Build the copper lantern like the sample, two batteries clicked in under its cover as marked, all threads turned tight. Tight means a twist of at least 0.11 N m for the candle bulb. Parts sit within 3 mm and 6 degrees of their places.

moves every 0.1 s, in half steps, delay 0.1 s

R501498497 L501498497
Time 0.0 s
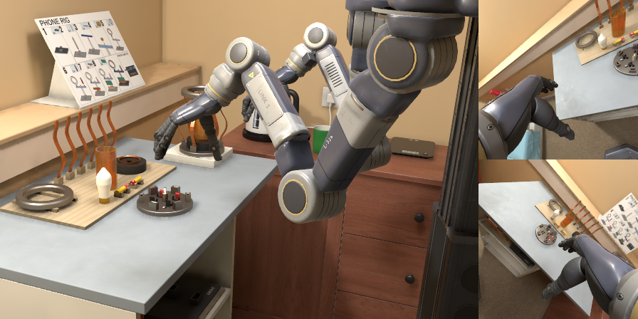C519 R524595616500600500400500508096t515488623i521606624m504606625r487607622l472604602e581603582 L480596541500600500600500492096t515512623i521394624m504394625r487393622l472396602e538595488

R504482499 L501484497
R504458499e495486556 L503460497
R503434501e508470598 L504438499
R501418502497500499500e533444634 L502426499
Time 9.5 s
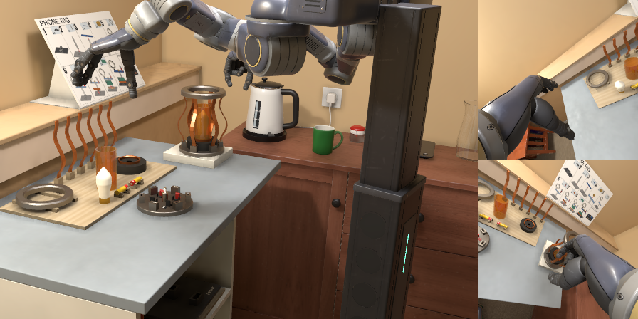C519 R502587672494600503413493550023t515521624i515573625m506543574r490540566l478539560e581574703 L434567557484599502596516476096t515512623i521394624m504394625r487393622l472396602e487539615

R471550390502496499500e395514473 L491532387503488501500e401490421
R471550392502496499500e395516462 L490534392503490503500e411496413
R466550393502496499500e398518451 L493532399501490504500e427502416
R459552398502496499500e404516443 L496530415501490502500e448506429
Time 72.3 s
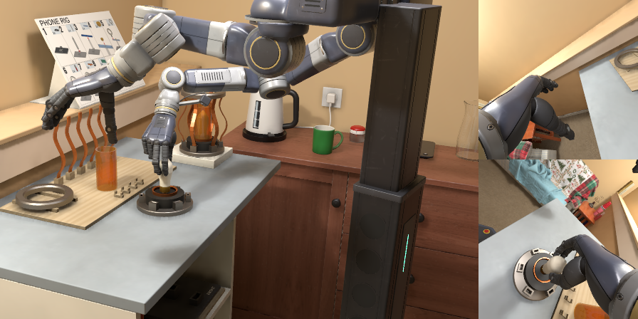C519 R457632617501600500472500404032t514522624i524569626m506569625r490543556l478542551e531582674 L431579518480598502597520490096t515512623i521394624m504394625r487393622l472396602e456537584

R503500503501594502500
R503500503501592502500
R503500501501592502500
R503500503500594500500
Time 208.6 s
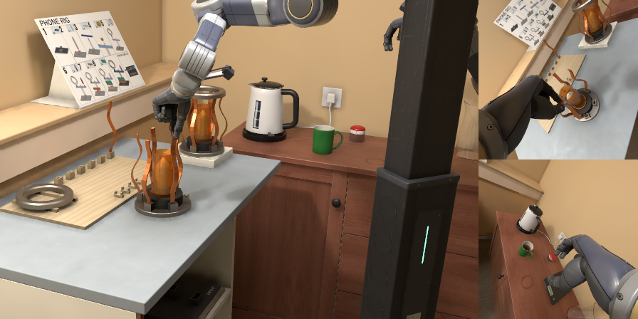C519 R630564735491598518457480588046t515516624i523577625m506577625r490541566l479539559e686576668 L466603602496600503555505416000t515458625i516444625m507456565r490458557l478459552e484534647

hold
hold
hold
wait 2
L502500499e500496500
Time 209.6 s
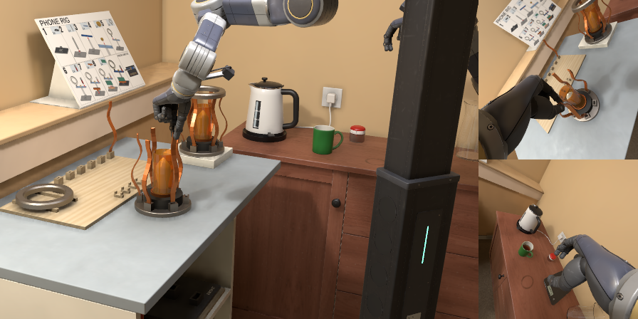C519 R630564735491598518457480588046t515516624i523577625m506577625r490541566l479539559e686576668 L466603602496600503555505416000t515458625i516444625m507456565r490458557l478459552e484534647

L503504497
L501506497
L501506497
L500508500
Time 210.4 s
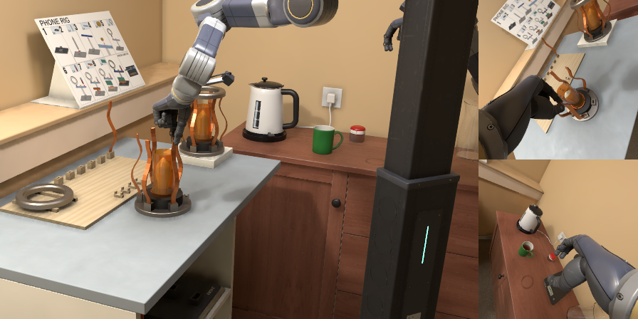C519 R630564735491598518457480588046t515516624i523577625m506577625r490541566l479539559e686576668 L466607602496600503555505416000t515458625i516444625m507456565r490458557l478459552e485536646

L499512498e497498499
L499506498
Lt502493497
hold
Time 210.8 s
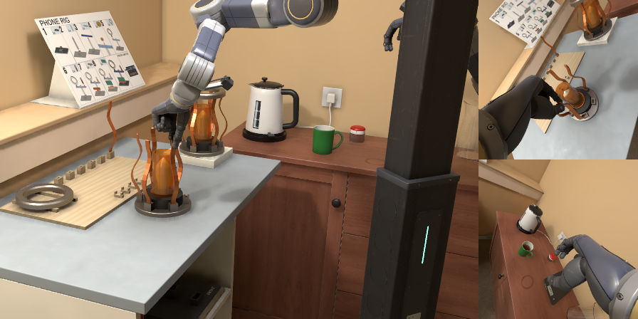C519 R630564735491598518457480588046t515516624i523577625m506577625r490541566l479539559e686576668 L465609602495600503555505416000t515458625i516444625m507456565r490458557l478459552e484536646

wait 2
Lt501496499i501504499
L502500499t500499500i500499500
Lt500501500i500498500
L501498497t500503500i499497500
Lt500504500i499497500
L501496497t500510500i499493500m500500502r500500502l500500502
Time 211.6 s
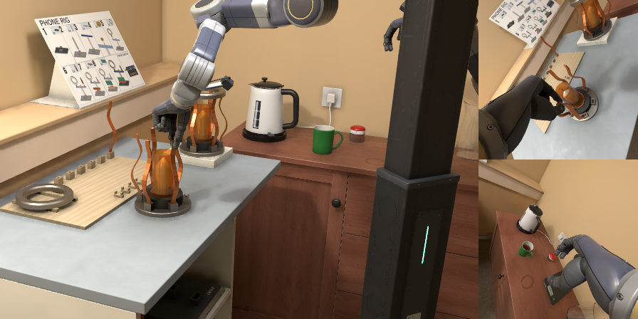C519 R630564735491598518457480588046t515516624i523577625m506577625r490541566l479539559e686576669 L465609602496600503555505416000t515460624i516441626m507456565r490458557l478459552e484536646

L501490497i500496500m500499504l500501504
L502482499i500498500m500500504r500502506
L502478499m500499504l501502504
L501478497m500500502r500500503
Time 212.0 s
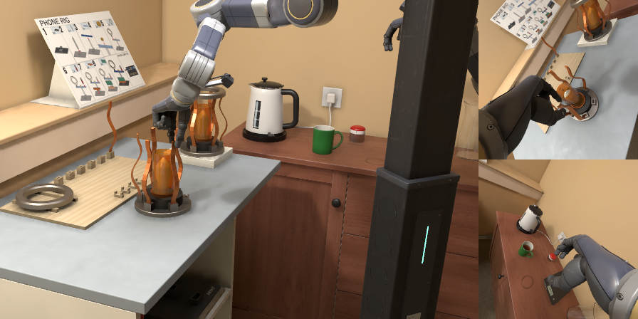C519 R630564735491598518457480588046t515516624i523577625m506577625r490541566l479539559e686576669 L465607602496600504555505416008t515469624i516436626m507455568r490458560l478459555e484535646

L501486497m500500502r500500502l501501503
Lm499500502r500500502
hold
Lm500500502r500500502
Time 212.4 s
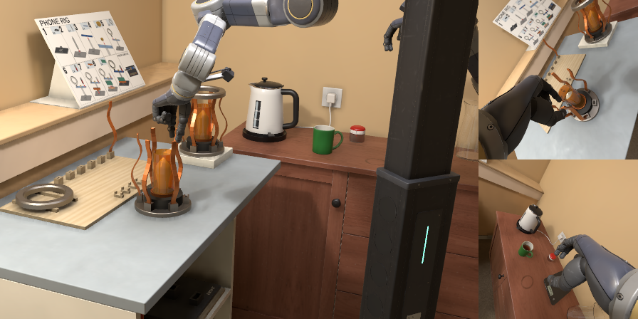C519 R630564735491598518457480588046t515516624i523577625m506577625r490541566l479539559e686576669 L465604602496600503555505416009t515470624i516437626m506455572r490459565l479461559e484534647

L499498503t500504500i500496500
L488488521500496500500t500505500
L477478545500494500500t500504500m500501501e528460541
L466470570500490500500e545446555
L457466589500486500500m500501501e563440564
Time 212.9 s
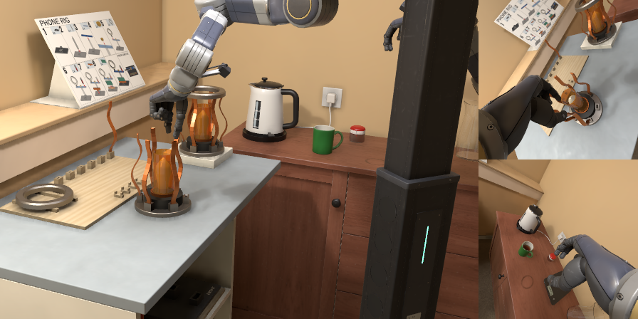C519 R630564735491598518457480588046t515516624i523577625m506577625r490541566l479539559e686576669 L462602607496600503557505418014t515474624i516433626m507456573r490459566l479461559e487530651

L454472599500486500500e572446561
L452482599500486500500e574458554
L448496599500484500500e569472543
L446506599501482502500e564482536
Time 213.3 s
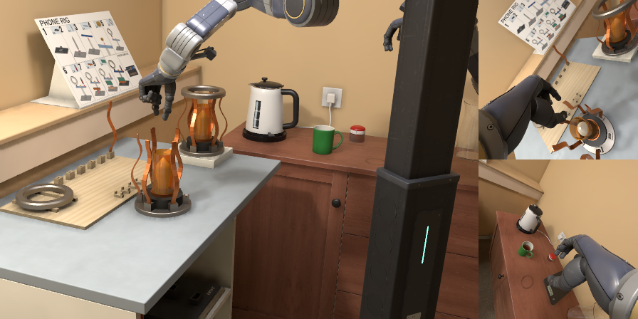C519 R631564735491598518457480588046t515516624i523577625m506577625r490541566l479539559e686576669 L452596629496600503565505424014t515474624i516433626m507456574r490459566l479461559e502518665

L446508599501480502500e552486525
L446506599500478500500e547488521
L443502598500476500500e533488512
L443500598502476499500e521492508
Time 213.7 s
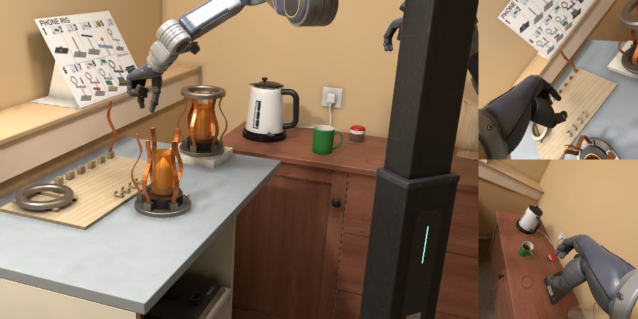C519 R630564735491598518457480588046t515516624i523577625m506577625r490541566l479539559e686576668 L439598651496600502576504435014t515474624i516433626m507456574r490459566l479461559e514515671

L440496595502478499500e509496503
L437494592500480500500e493504498
L437496585501484502500e486516496
L442500575501486502500e479528494
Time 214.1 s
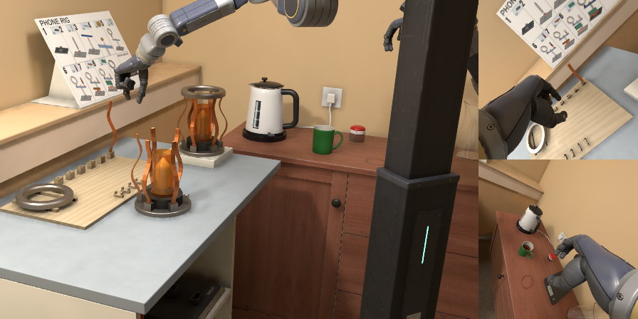C519 R631564735491598518457480588046t515516624i523577625m506577625r490541566l479539559e686576668 L426597673497600502586504449014t515474624i516433626m507456574r490459566l479461559e515514671

L449508565501488502500e474534492
L454512561501490502500e472542490
L454514559501490502500
L456516558503490501500
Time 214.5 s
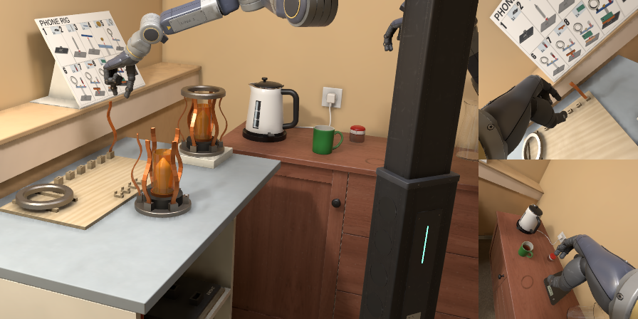C519 R630564735491598518457480588046t515516624i523577625m506577625r490541566l479539559e686576668 L414598690495600502590505456014t515474624i516433626m507456574r490459566l479461559e510520669

L460518553502490499500
L466518545500490500500
L478514530
L488508516503496501500
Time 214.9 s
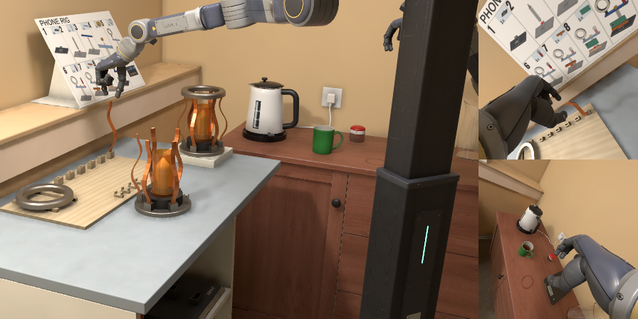C519 R630564735491598518457480588046t515516624i523577625m506577625r490541566l479539559e686576668 L404602702495600501593505463014t515474624i516433626m507456574r490459566l479461559e501533663

L496502506
hold
hold
hold
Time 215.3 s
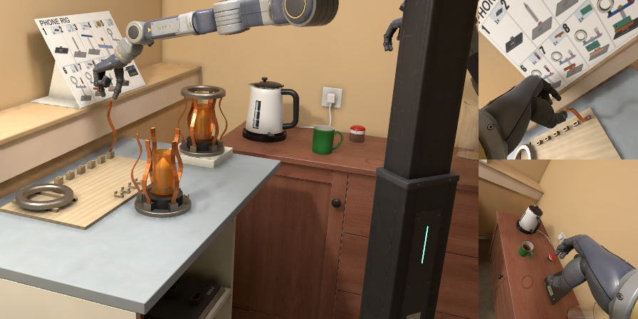C519 R630564735491598518457480588046t515516624i523577625m506577625r490541566l479539559e686576668 L402603705495600502593506464014t515474624i516433626m507456574r490459566l479461559e498536660

hold
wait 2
L503496495
hold
hold
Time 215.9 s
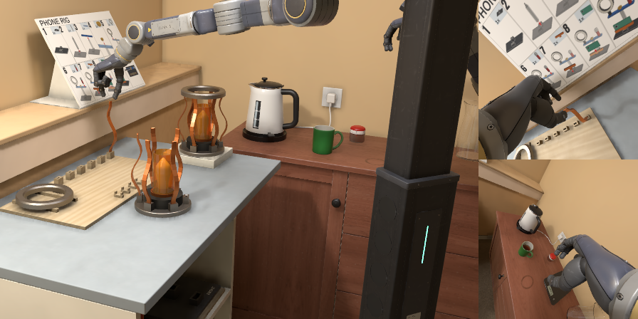C519 R630564735491598518457480588046t515516624i523577625m506577625r490541566l479539559e686576668 L403603705494600502593506465014t515474624i516433626m507456574r490459566l479461559e498536660

hold
L501514496t500495500i500504500
L500528494502500499500i500505500
L502530493t500495500i500505500
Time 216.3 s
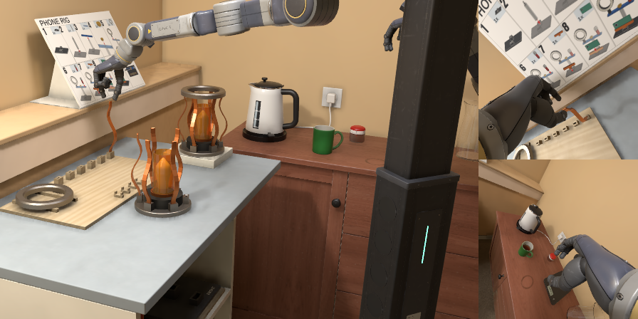C519 R631564735491598518457480588046t515516624i523577625m506577625r490541566l479539559e686576668 L403605705495600502593506464011t515472624i516435626m507456574r490459566l479461559e497537659

L503524495t500495500i500506500
L501514496t500496500i500506500
Lt500496500i501506500
Lt500495500i501506500
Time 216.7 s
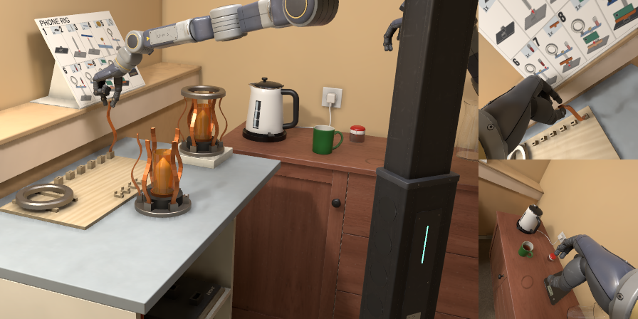C519 R630564735491598518457480588046t515516624i523577625m506577625r490541566l479539559e686576668 L402610704495600503593506465002t515466624i516442626m507456574r490459566l479461559e496540657

Lt500495500i501506500
Lt500495500i501505500
Lt500498500i500504499
L503498497t500495498i500506498m500500499r500500499
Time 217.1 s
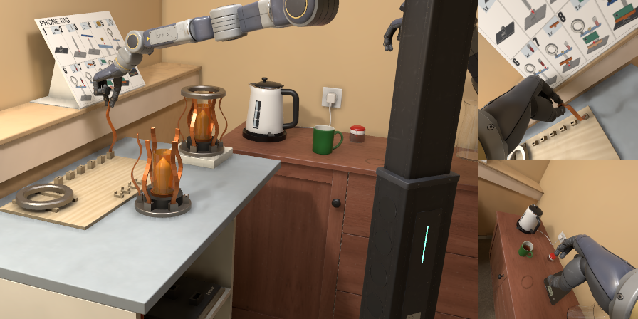C519 R630564735491598518457480588046t515516624i523577625m506577625r490541566l479539559e686576668 L402610704495600503593506465000t515463625i517446626m507456574r490459566l479461559e496540657

Lt501492497i501509497m500500497r500500497l500500497
hold
Lt501491497m500500497r500500497
L503494497m500500497r499500497l501499498
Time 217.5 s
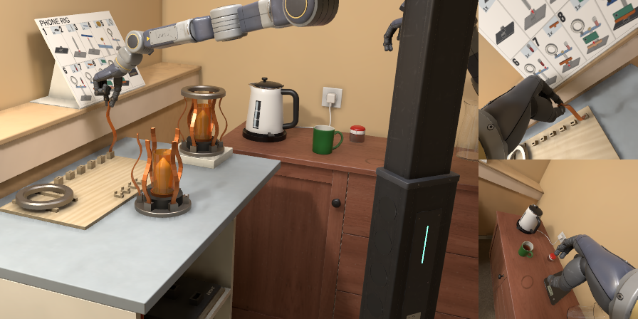C519 R630564735491598518457480588046t515516624i523577625m506577625r490541566l479539559e686576668 L402610704495600503593506465000t515462624i516448626m507456571r491459563l479461557e496540657

L503480497t501492498m500500497l501499498
L503466497i502509497m500500497r500500497l501499498
L503462497m500500497l500500498
L503464497m500500497r500499497l500500498e504476511
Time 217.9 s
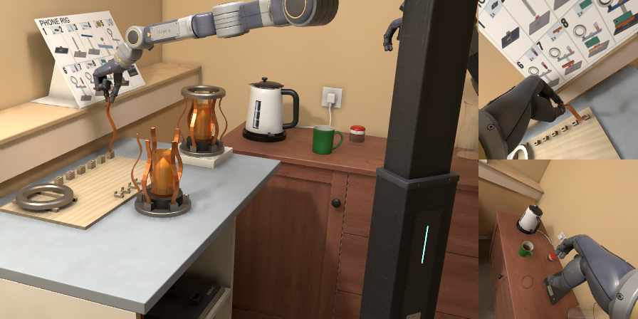C519 R630564735491598518457480588046t515516624i523577625m506577625r490541566l479539559e686576668 L402606704495600503593506465000t515462625i517447626m507456568r490459560l479460554e497538659

L503478497
hold
Lm500499499r500499499l500499499
hold
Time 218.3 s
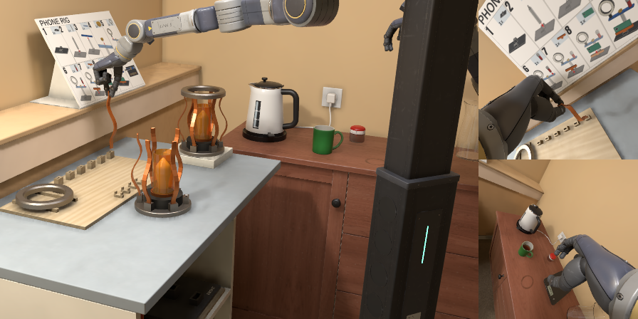C519 R630564735491598518457480588046t515516624i523577625m506577625r490541566l479539559e686576668 L403602705495600503593506464000t515462625i517448626m507456565r490459558l479460553e498534661

hold
L506498492500498500500
L510496486
L517492482500498500500
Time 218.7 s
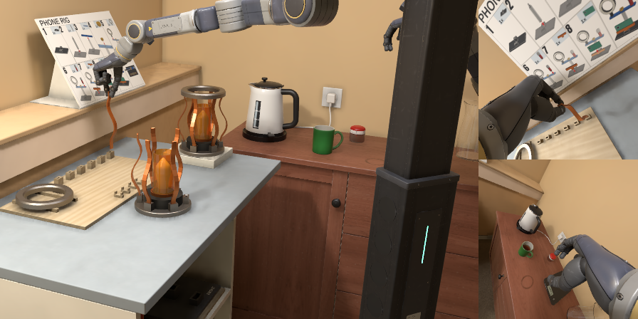C519 R630564735491598518457480588046t515516624i523577625m506577625r490541566l479539559e686576668 L403602704495600503594506465000t515462625i517448626m507455564r490458557l478459552e499534661

L525490473500496500500
L535486459499494498500
L546484447499490498500e553458533
L558482437501490497500e557452532
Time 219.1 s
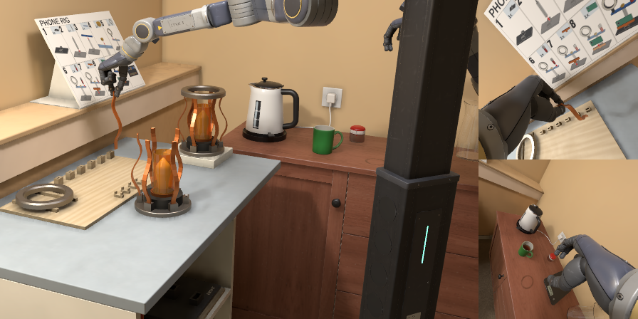C519 R630564735491598518457480588046t515516624i523577625m506577625r490541566l479539559e686576668 L409600697495600503595505469000t515462625i517448626m507455564r490458557l478459552e507530667

L567482428499490496500e562456530
L574484422499488496500e562456522
L579484420499488498500e564452517
L586488420499488498500e565458513
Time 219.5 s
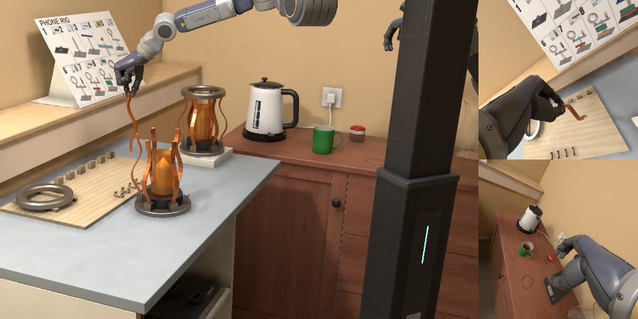C519 R631564735491598518457480588046t515516624i523577625m506577625r490541566l479539559e686576668 L425596682497600503597504477000t515462625i517448626m507455564r490458557l478459552e521519674

L589492425499490498500e568470510
L592496428500492500500e574484508
L593500430501492502500e580498506
L592502428501490502500e578510502
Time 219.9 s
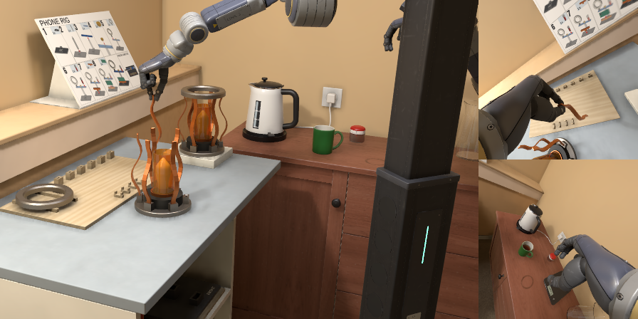C519 R631564735491598518457480588046t515516624i523577625m506577625r490541566l479539559e686576668 L445595666496600503599504485000t515462625i517448626m507455564r490458557l478459552e537512676

L592504426500490500500e575520497
L584504422500490500500t502491497i500508497e570524494
L574504415501488502500e561530493
L557504408498486501500
